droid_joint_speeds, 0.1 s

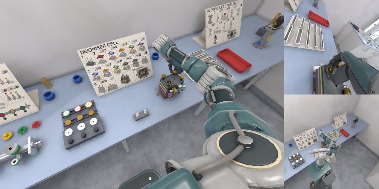R joints 52 45 -50 60 32 -109 126, 543 -477 131, 0 -1 -100, -54 -84 1, 17, tips 15 29 124, 24 62 125, 6 61 125, -10 41 57, -22 41 52. Torso joints 803. Base. Head -27 55. Camera 118 -38 714, 51 -26 -82, -45 -89 0

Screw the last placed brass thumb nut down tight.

[-0.01, 0.03, -0.02, 0.05, 0.00, 0.04, -0.09, 0.81, -0.001, -0.013, -0.001, 0.000, 0.000, 0.000, -0.007, 0.015, 0.000, 0.000, 0.000, 0.000, 0.000, 0.000, 0.000, 0.000, 0.000, 0.000, 0.00, 0.00, 0.00]
